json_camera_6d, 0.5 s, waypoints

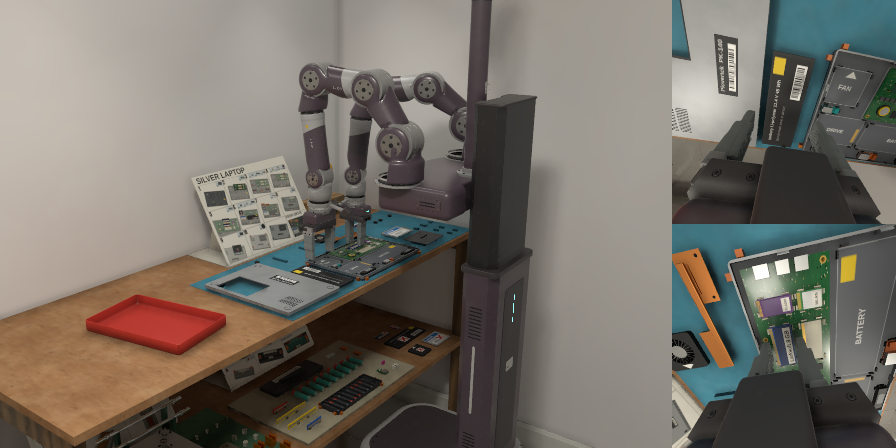R 64 54 2354, 1 96 29, 79 17 -59, 35. L -47 79 2094, 0 95 31, 62 -24 75, 80. Base. Camera 785, 0 -95 -30
{"right": {"position": [0.064, 0.054, 2.354], "rotation": [0.615, -0.237, 0.752, 0.789, 0.169, -0.591], "gripper": 0.035}, "left": {"position": [-0.047, 0.079, 2.094], "rotation": [-0.788, -0.189, 0.586, 0.616, -0.240, 0.750], "gripper": 0.080}, "base": [0.000, 0.000, 0.000]}

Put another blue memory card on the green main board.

{"right": {"position": [0.074, -0.004, 2.441], "rotation": [0.616, -0.241, 0.750, 0.787, 0.169, -0.593], "gripper": 0.042}, "left": {"position": [-0.046, 0.078, 2.094], "rotation": [-0.789, -0.184, 0.586, 0.614, -0.237, 0.753], "gripper": 0.080}, "base": [0.000, 0.000, 0.000]}
